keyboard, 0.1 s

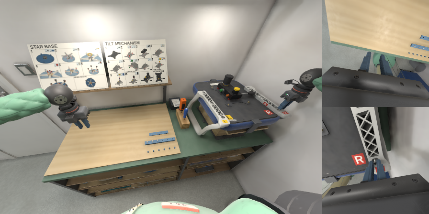R 772 471 497, 0 100 0, 99 0 16, 10. L -417 474 355, 0 100 0, 99 0 16, 26. Base. Head -6 43. Camera 1534, 0 69 73, 100 0 0

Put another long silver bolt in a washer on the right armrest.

R> f2 x10
